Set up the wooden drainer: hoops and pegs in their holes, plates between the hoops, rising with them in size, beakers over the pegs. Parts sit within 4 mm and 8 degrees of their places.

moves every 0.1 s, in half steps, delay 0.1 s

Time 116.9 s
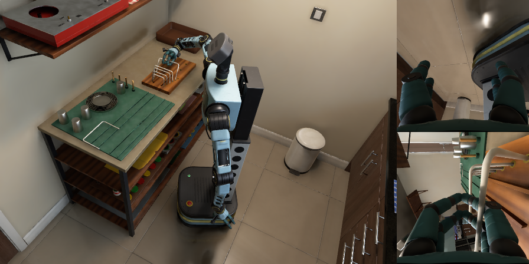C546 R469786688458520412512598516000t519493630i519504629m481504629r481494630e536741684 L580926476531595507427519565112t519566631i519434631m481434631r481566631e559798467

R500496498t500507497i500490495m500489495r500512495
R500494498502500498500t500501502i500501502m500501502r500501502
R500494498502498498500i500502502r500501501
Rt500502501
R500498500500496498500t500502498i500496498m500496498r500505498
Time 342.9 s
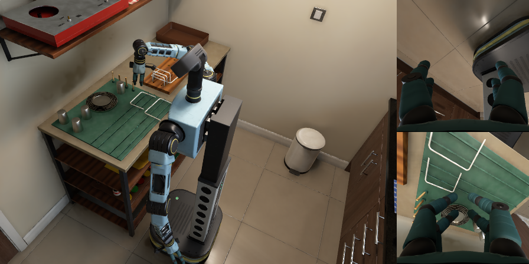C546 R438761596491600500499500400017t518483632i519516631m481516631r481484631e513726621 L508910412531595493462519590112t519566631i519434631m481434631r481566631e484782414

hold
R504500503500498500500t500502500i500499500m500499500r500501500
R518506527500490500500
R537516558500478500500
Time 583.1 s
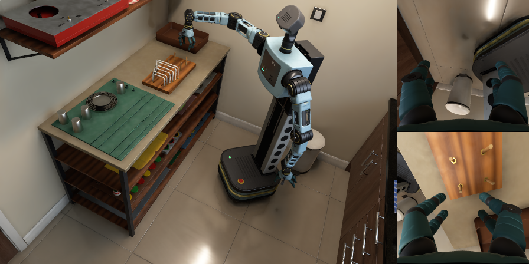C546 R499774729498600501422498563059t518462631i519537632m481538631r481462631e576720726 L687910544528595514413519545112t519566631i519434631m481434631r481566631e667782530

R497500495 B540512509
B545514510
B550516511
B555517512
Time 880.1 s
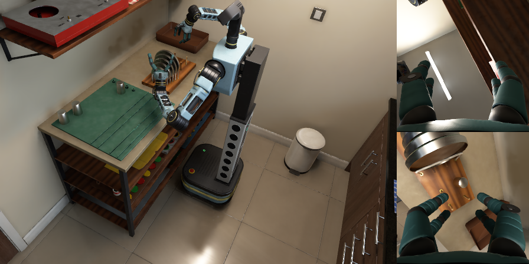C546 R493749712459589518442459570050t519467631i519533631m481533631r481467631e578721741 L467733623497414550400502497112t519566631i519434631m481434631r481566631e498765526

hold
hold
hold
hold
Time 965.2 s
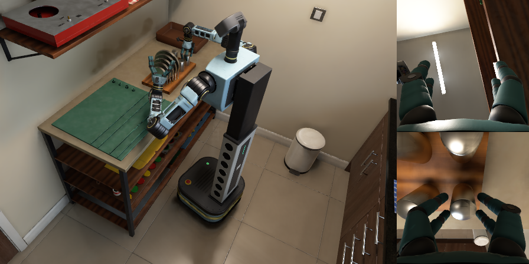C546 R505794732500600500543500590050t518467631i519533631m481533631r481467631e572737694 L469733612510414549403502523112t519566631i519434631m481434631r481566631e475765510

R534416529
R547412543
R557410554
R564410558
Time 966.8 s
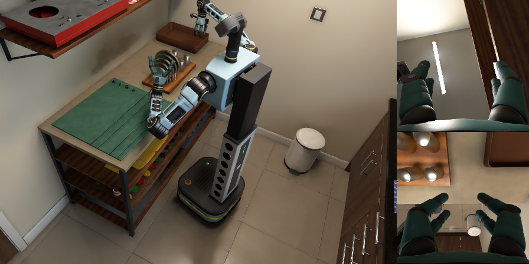C546 R526760752500600500543500590050t518467631i519533631m481533631r481467631e578721697 L469733612510414549403502523112t519566631i519434631m481434631r481566631e475765510

hold
hold
hold
hold
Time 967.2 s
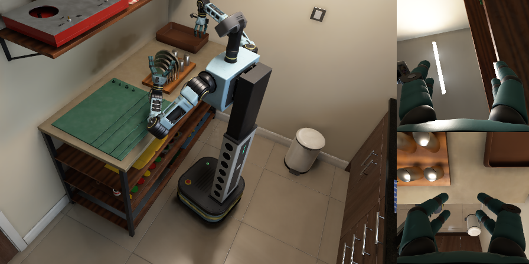C546 R526760752500600500543500590050t518467631i519533631m481533631r481467631e578721697 L469733612510414549403502523112t519566631i519434631m481434631r481566631e475765510

done
